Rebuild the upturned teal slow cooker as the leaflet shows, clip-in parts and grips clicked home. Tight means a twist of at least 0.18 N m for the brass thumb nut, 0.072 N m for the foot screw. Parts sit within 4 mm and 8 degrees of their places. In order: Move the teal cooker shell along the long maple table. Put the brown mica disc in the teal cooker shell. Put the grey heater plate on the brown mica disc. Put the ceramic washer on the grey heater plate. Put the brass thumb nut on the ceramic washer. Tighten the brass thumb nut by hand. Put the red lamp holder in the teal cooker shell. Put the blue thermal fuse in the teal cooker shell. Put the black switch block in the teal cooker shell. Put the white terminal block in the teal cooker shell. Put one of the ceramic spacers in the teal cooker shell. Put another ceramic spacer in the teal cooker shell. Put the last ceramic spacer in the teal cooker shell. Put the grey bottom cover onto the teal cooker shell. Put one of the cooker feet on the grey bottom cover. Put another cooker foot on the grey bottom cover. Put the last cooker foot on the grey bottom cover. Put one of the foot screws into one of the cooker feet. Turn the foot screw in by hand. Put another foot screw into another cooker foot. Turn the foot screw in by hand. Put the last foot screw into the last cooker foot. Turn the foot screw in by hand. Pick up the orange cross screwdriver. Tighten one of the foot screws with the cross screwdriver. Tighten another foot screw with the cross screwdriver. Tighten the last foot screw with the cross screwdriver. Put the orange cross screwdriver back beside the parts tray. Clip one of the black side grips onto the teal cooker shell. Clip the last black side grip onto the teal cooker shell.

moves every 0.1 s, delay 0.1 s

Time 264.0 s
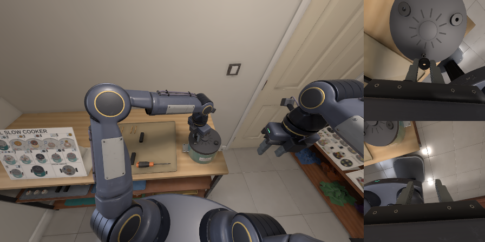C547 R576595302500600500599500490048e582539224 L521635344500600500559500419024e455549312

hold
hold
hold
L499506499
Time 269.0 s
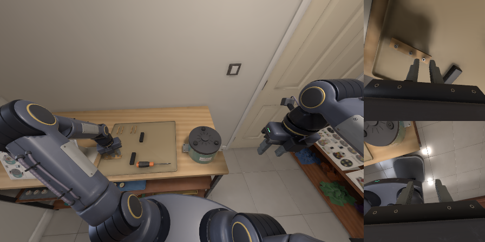C547 R576595303500600500599500490048e583539224 L402673340500600500589500545022e413551295

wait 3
L501499499
L502499499
hold
hold
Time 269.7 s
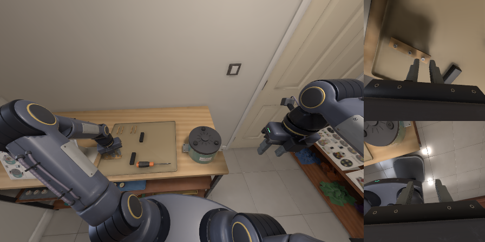C547 R576595303500600500599500490048e583539224 L402673340500600500589500545022e413551295

hold
L498504499
L496509499
L496511499
L498510500
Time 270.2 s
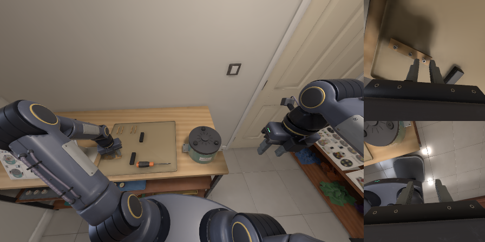C547 R576595303500600500599500490048e583539224 L401676340500600500589500545022e412552296

L500507499
L501502499
L501499499
L501499499500500500478
hold
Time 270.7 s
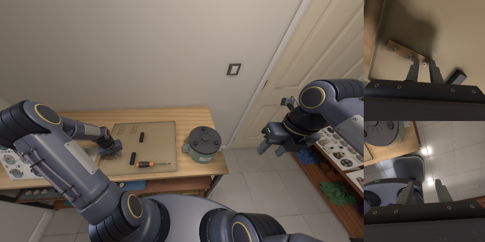C547 R576595303500600500599500490048e583539224 L401678340500600500589500545022e411554298

hold
L500499500
hold
hold
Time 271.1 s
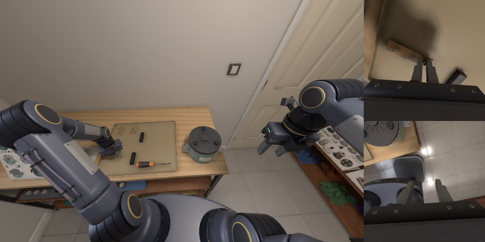C547 R576595303500600500599500490048e583539224 L401678340500600500589500545008e411554298

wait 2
L500493499
L501484499
L506470499500498500500
L513460499500496500500
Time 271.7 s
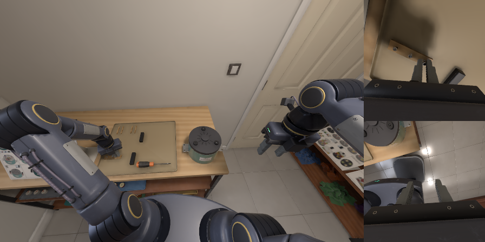C547 R576595303500600500599500490048e583539224 L401675340500600500589500545008e412552296

L525458499500493500500
L537462500500490499500
L546470501500487499500
L551478501500485500500
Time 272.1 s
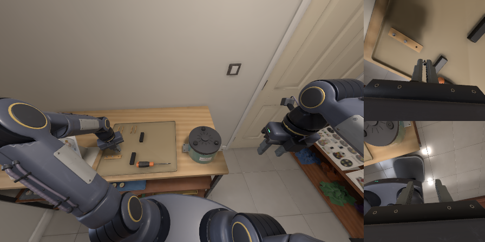C547 R576595303500600500599500490048e583539225 L411659340500600500585500553008e419544287

L553482500500485500500
L553483500500485500500
L554482501500485499500
L553483501500485499500
